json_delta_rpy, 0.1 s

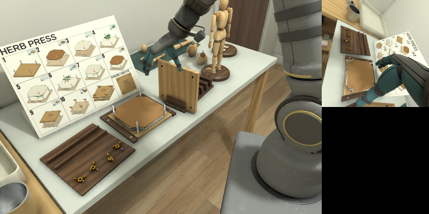R 413 -223 199, -5 -5 -100, 91 40 -6, 81, tips 13 -11 103, 18 89 104, 4 89 106. Base. Camera 176 412 586, 29 -74 -61, -94 -35 -2

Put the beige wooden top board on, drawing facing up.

{"arm": {"position": {"x": 2.1, "y": -0.8, "z": -1.0}, "rotation": {"roll": 0.0, "pitch": 0.1, "yaw": 0.0}}, "base": {"forward": 17.4, "left": -5.8, "turn_left": -0.2}}
